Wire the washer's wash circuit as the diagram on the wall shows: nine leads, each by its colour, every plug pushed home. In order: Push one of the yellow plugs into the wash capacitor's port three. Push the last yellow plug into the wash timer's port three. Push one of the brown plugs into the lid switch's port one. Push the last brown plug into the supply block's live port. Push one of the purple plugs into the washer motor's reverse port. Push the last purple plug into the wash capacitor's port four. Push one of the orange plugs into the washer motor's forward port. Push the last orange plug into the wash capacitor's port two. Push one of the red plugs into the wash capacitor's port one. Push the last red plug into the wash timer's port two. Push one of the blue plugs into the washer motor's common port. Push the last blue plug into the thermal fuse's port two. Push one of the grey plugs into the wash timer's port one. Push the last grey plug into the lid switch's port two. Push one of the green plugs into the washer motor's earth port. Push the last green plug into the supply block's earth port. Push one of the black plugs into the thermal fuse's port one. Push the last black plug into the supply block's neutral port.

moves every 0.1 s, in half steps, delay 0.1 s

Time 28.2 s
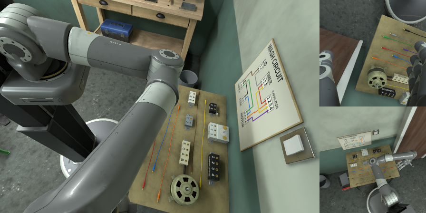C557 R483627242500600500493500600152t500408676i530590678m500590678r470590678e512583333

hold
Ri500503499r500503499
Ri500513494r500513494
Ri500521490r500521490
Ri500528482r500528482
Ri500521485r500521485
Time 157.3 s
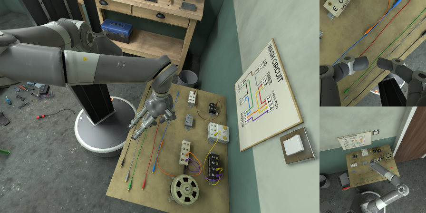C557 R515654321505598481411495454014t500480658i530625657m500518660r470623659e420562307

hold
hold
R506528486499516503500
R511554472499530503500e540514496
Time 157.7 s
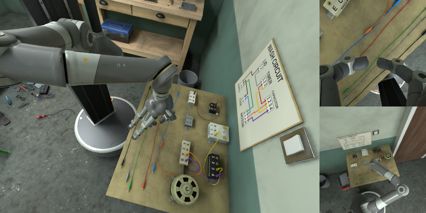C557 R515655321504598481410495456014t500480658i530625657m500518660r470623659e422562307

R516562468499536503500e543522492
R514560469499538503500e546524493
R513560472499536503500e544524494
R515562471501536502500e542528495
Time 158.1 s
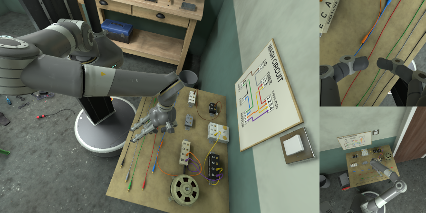C557 R517669314495598481402492483014t500480658i530625657m500518660r470623659e432567306

R514560469501536502500e542532495
R513560472499534503500e540534496
R510554480499528503500e534530497
R508548485500520500500e522530496
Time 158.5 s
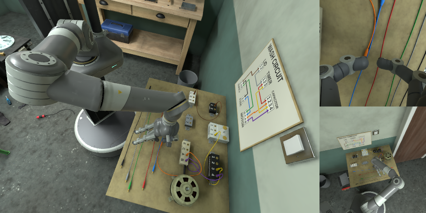C557 R520683307488598484401489510014t500480658i530625657m500518660r470623659e441575305

R503540492e513524496
R499534498500502500500e506522495
R500518500
R500506500
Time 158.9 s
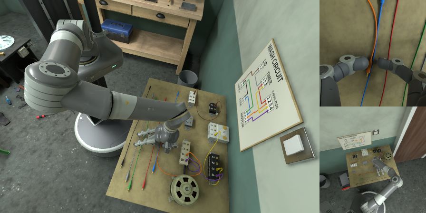C557 R521692306486598485402489516014t500480657i530625657m500518660r470623659e443579304

hold
Rt500503501m500496500r500502498
Rt500504501m500495500
Rm500495500
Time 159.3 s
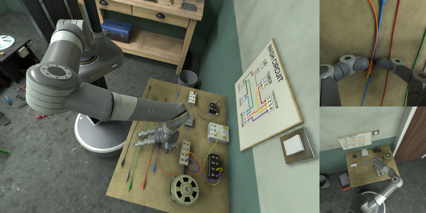C557 R521692306487598485402489516012t500481657i530625657m500517660r470623659e443579304

Rt500504500m500495500
Rt500503500m500495500
Rt500503500m500495500
Rt500503500m500495500
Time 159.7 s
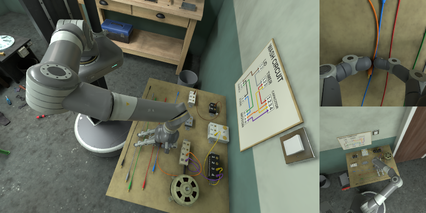C557 R521692306487598485402489516001t500486658i530625657m500511660r470622660e443579304

Rt500499500m500495500
Rt500498500m500495500
Rt500502499i500499501m500496498
R502500499t500504498i500496504m500495497r500500499
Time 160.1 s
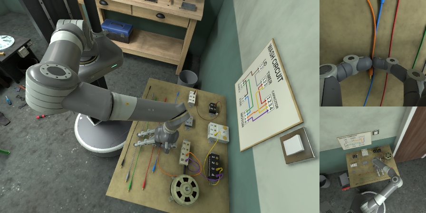C557 R521692306487598485402489516000t500486658i530625657m500508660r470622660e443579304

R502490499t500505498i500493506r500499501
R500474500r500499501
R500456500i500497503r500499500
R500448500t500504498i500496503m500495497r500499501e490470507
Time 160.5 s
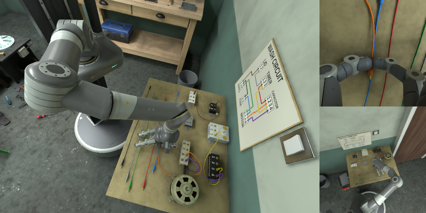C557 R521689306487598485402489516000t500487657i530619662m500507660r470619662e443577304

R500466500i500495504m500494496r500497502
Rt500505498m500493496r500494504
Ri500495503m500492495r500496503
Rt500506497r500494504
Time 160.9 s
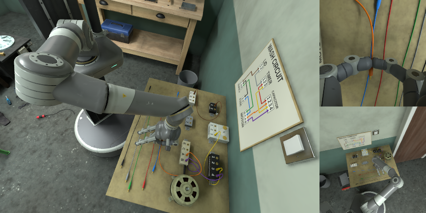C557 R521682306487598485402489516000t500487658i530614666m500507660r470615665e441573305

R503494501i500497502m500490495r500494504
R512464501496494500500t500507496i500494503m500490494
R526434503491488500500i500494504m500489493r500495503e513460518
R548430508485482501500t500508496i500494503m500488493r500495503e534464524
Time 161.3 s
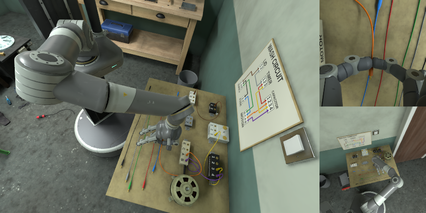C557 R522679306487598483402490514000t500488658i530610668m500507660r470609669e442571306

R566444508480474501500t500508495i500496503m500487492r500495503e551474527
R577452507478470500500t500509495r500495502e556480528
R574454506475472499500i500497502m500486491r500496502e552482528
R572460501474474497500t500510494m500485490e547490524
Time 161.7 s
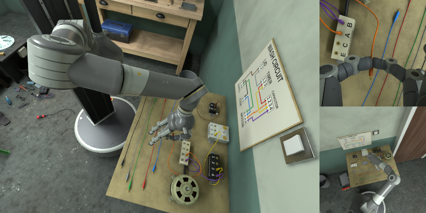C557 R536665307492594468401490497000t500488658i530604672m500507660r470604672e451564312

R573466494473474495500m500484490r500498501e544498521
R571476486472478493500i500498501m500483489r500497501e540502518
R568482480470480492500t500511494i500497501r500497502e539508517
R567490474469482491500t500512493i500496501m500482488r500497502e538514515
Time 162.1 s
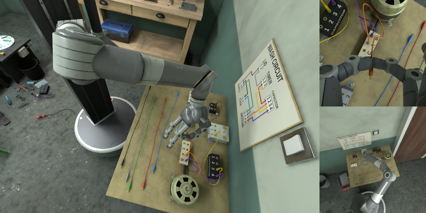C557 R552657305502586449402491480000t500488658i530602673m500507660r470600673e461563317

R566498466468486489500i500496502m500481487r500497502e540522514
R563504460465488488500e539528512
R562508459464488486500i500497501r500497501e539530512
R562510459464488486500e538536510
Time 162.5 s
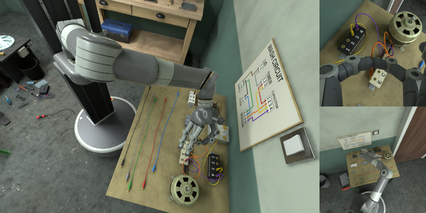C557 R569656297516568428405491471000t500488658i530597675m500507660r470597675e473570321

R561510457464488486500e538542510
R560512458467490487500e537546511
R556514460469490486500e534550510
R547522464471490485500
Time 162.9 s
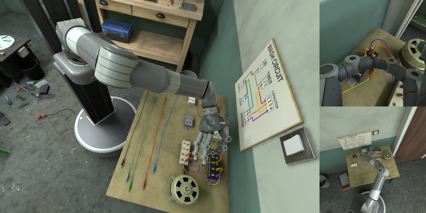C557 R584657287527546416406492466000t500488658i530595676m500507660r470595676e482580324

R538534468474492488500
R526546476478494491500
R515550484480496492500
R504534489
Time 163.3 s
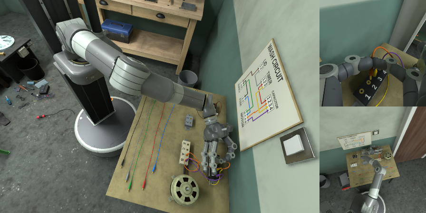C557 R591663282534529411408492463000t500488658i530595676m500507660r470595676e487589326

R500514496496498497500
hold
hold
hold
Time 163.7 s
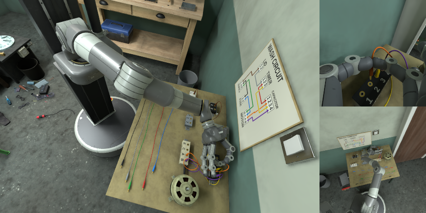C557 R592667280536524410408493462000t500488658i530595676m500507660r470595676e489593327

hold
R497516499
R497532499
R500532496
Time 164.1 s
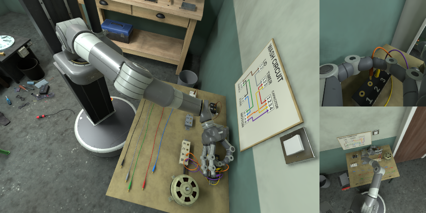C557 R592668280536524410408493462000t500488658i530595676m500507660r470595676e489594327

R503522492
R500512496
R497506504
R493504512
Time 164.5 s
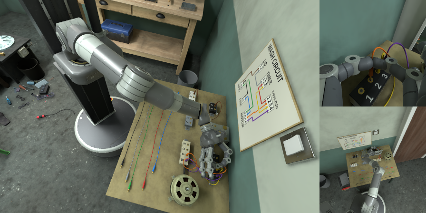C557 R592674279536524410408493462000t500489658i530595676m500507660r470595676e490598328

R488506521
R485508525e495504494
R486510527
R493512521
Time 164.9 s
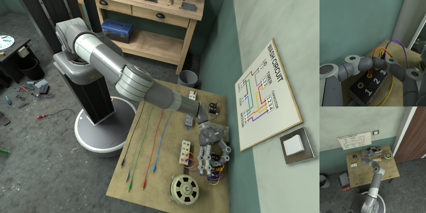C557 R590673282536523409408493462000t500488659i530595676m500507661r470595676e489597327

R498514514
R500516509
hold
hold
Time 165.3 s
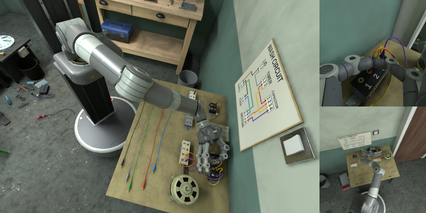C557 R589674284536522409408493462000t500488659i530595676m500507661r470595676e489598327

R500520509t500515490m500477484
R500526509t500517489i500500501m500474481
R498532510t500517488m500474480
R498534510t500517488m500473480
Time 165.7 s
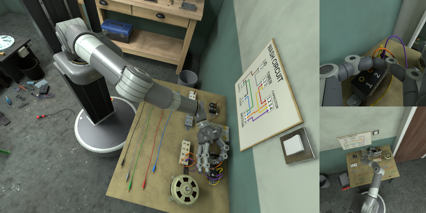C557 R590675284536522409408493462000t500489659i530595676m500507661r470595676e490599328

R497534508
hold
hold
R495514509t500516489m500474481r500499500
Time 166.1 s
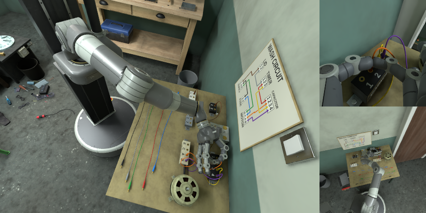C557 R590675284536521409408493462000t500489659i530595676m500508661r470595676e490599328

R495500509t500515489m500475482r500500501
R497496508t500510492i500508496m500483487r500508496
Rt500500496i500517491m500499494r500520489
Rt500492498i500527482m500510498r500524485
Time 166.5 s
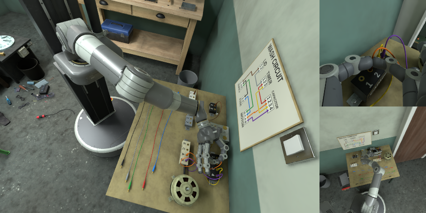C557 R589675284536523410408493462000t500488660i530596676m500507662r470596676e489597327

Rt500491498i500522485m500512498r500517489
Rt500491499i500513490m500512501r500514489
Rt500496500i500507494m500506501r500509492
R499500498m500501501r500509493
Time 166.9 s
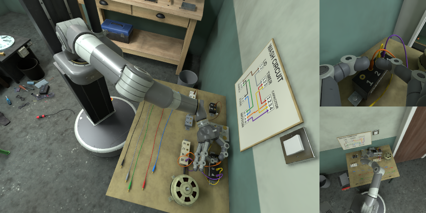C557 R589674285536524410408493462012t500481657i530622659m500517659r470618662e489597328

R498496501i500504497r500506495
R493482517505502502500t500501501
R486464536511502504500i500503497m500499500
R478444546514502506500i500501499
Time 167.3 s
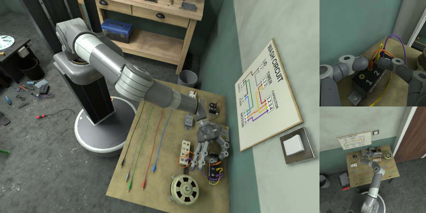C557 R589673287535526410408493462015t500479657i530624658m500518660r470627655e489595327

R473438551521504507500e472432489
R466452563528504511500r500499500e473440491
R457472576531506514500e476444496
R453482583534508515500r500499500e480450501
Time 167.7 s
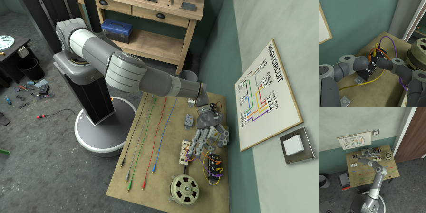C557 R581661301531544416408493462014t500480658i530625657m500518660r470626656e482578325

R453484583536508514500r500500501e480456501
R453486583535508512500e480460501
R452488584533508513500e484464503
R452492584532510511500e487468506
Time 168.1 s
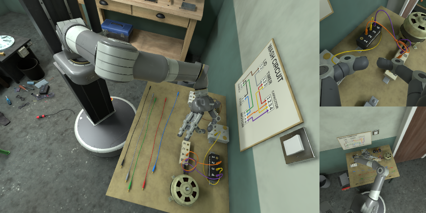C557 R572658317523564427406494465014t500480658i530625657m500517660r470626656e478571325

R453496583529512510500e491472509
R452502584528512511500e496476511
R452508584525514510500e502480513
R454512584523516507500e505482515
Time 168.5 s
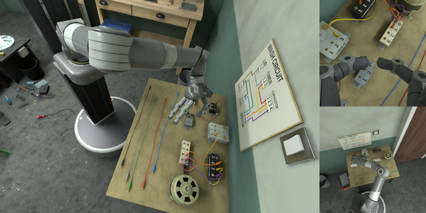C557 R560658336513580441405494471014t500480658i530625657m500517660r470625657e476564326

R452518584520516504500e511486517
R452522584515518504500e514488520
R452526585513520505500e521492525
R454532584512522503500e527494529
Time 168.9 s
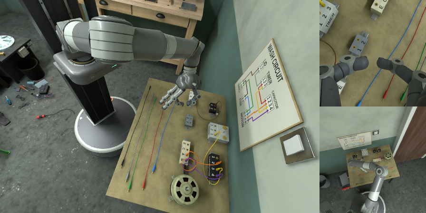C557 R549661355504588452402495482014t500480658i530625657m500517660r470625657e478560330

R452536584509524500500e531496532
R452538584507524501500e532500533
R452538584507522501500e533504535
R454536584507522501500e534508533
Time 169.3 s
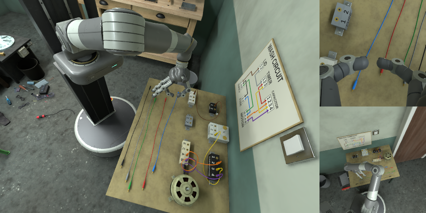C557 R537670376495591459400495501014t500480658i530625657m500517660r470625657e486559339

R455532577507520501500e531508532
R474520546504512500500
R492506515
hold
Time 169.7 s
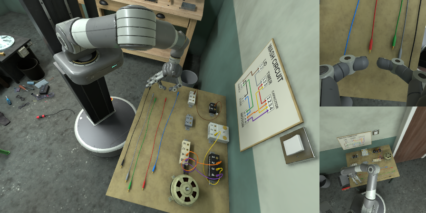C557 R530676389491592463401495512014t500480658i530625657m500517660r470625657e490560344

R499500498503500501500
hold
R499504494503500501500
R497526466516502501500
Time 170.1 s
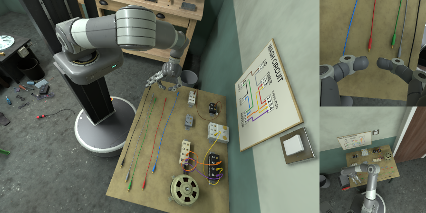C557 R529676390490593464401495513014t500480658i530625657m500517660r470625657e490560344

R494548441530502503500e443560396
R493552439530502503500e442570399
R494548456521502501500e458560432
R498542483511502499500e481544465
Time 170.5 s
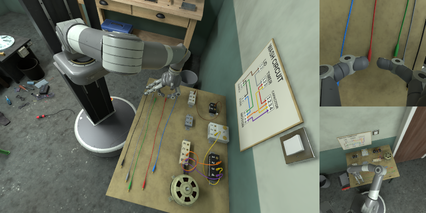C557 R528685380488597480401490513014t500480658i530625657m500517660r470625657e481571327

R499536494e499530489
R498520496500500500500
hold
Rt500504501m500495500
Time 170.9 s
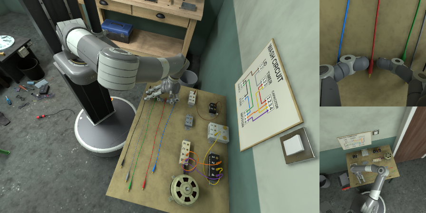C557 R528692378488598485401490513013t500481657i530625657m500517660r470625657e479577323

hold
Rm500495500
Rt500504501m500495500
Rm500495500
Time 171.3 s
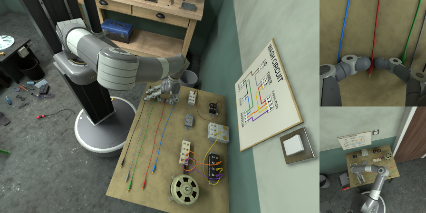C557 R528692377488598485401490513005t500484657i530625657m500513660r470625657e479577323

Rt500503501m500495500
Rt500499500m500499499
Rt500503497i500496503m500493495r500497503
Rt500507495i500493506m500486491r500493506
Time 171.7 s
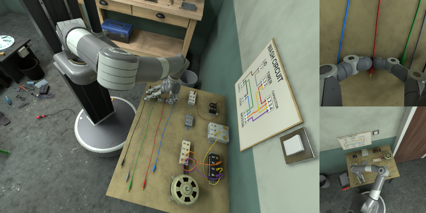C557 R528692377488598485401490513000t500486658i530625657m500510661r470625657e479577323

Rt500510494i500493506m500483489r500493506
R500494500t500510494i500492506r500492506
R500482500i500492506m500485491r500492506
R500466500t500507496i500492506m500488493r500492506
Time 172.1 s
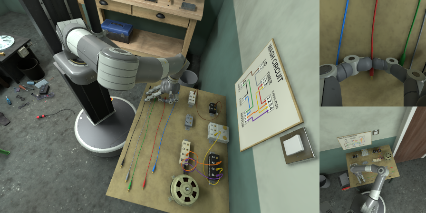C557 R528691377487598485401489513000t500487656i530618663m500507659r470618663e479577323

R500450500t500505498i500492505m500491496r500492505e485466501
R500454500t500503499i500493504m500495497e487474500
Rt500502500i500498501m500496499r500499501
R500496500i500504498m500496498r500503498
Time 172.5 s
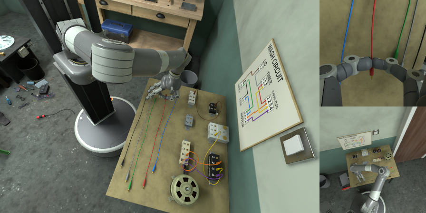C557 R528682377488598485401490513000t500487657i530608670m500507659r470608669e476571323

Rt500503499i500506497r500504497
Rt500504499m500494497r500502498
R500476496496500500500t500504498i500500499m500494496r500501499
R497434488492498502500t500505498i500501499m500493496e485448516
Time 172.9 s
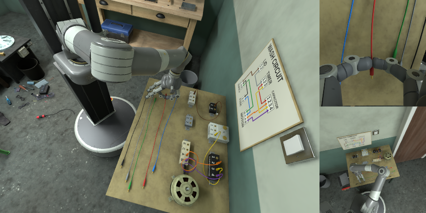C557 R528682377487598484401489513000t500487657i530613667m500507660r470611667e476571323

R491408478483496502500t500505497i500500499m500492495r500499501e477424527
R484406463474496501500t500506497i500498501m500491495r500498502e480414541
R484408457469494504500i500496502m500490494r500497502e481410552
R484410454467494505500i500496503m500489494r500496502e481414558
